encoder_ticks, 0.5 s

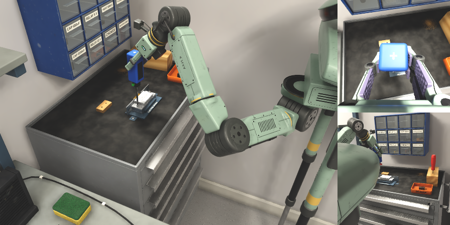R joints -62 98 46 96 92 96 -21, 776 103 218, 63 -16 -76, -26 -97 -1, 41. Torso joints 620. Base. Camera 347 948 734, 27 -74 -61, -94 -34 0
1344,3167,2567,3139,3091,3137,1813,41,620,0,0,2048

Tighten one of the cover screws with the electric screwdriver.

1345,3159,2576,3140,3090,3137,1813,32,619,0,0,2048
